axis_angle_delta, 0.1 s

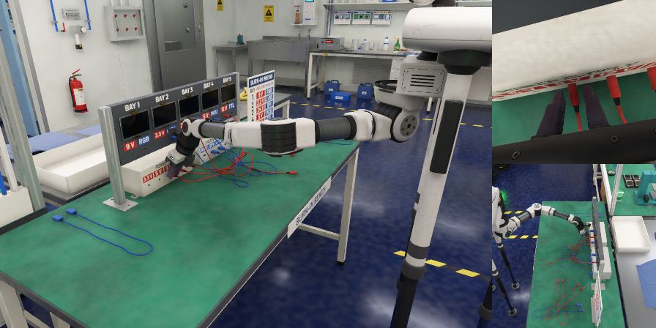R 948 148 44, 50 -3 -86, -5 -100 0, 26. Base. Camera 165 1074 587, 42 -82 -39, -89 -46 -1

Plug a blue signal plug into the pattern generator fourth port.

position: -0.5 0.0 0.7; rotation: -0.63 0.05 -0.77 0.1; gripper: 3.4
